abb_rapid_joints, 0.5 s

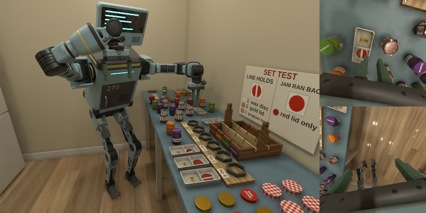R joints 136 36 -73 94 -73 115 -116, 488 -192 342, 0 0 -100, 0 -100 0, 110. L joints 107 69 -74 103 87 -95 3, 487 409 119, 0 0 -100, -51 -86 0, 22. Torso joints 373. Base. Camera 1214 -561 460, -72 62 -32, 65 76 -1
T_ROB_R: MoveAbsJ [135.8,36.3,-72.8,94.4,-73.4,115.0,-116.2], vmax, fine, tool0;
T_ROB_R: g_MoveTo 110.0;
T_ROB_L: MoveAbsJ [107.1,68.8,-74.0,102.9,86.7,-95.5,2.9], vmax, fine, tool0;
T_ROB_L: g_MoveTo 22.2;
Set_torso [372.9];
Set_base [0.0,0.0,0.0];

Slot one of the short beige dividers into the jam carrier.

T_ROB_L: MoveAbsJ [104.8,81.1,-72.4,109.9,89.0,-93.9,-2.1], vmax, fine, tool0;
T_ROB_L: g_MoveTo 26.2;
Set_base [-0.2,0.1,0.0];
